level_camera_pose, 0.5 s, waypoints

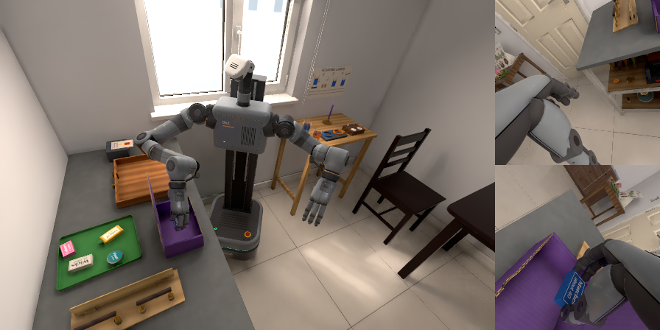R -213 751 560, -26 96 -12, 43 0 -90, 49, tips 17 15 124, 27 81 125, 6 80 125, -14 43 56. L 311 659 578, 0 100 0, 47 0 88, 96, tips 17 13 122, 29 -106 123, 6 -107 125, -18 -107 121. Base. Camera 860, 5 62 78, 100 -9 0
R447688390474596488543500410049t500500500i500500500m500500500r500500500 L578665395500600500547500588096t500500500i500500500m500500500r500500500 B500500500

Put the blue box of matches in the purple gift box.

R447703392473596489543501410034t501509499i500495500m500495499
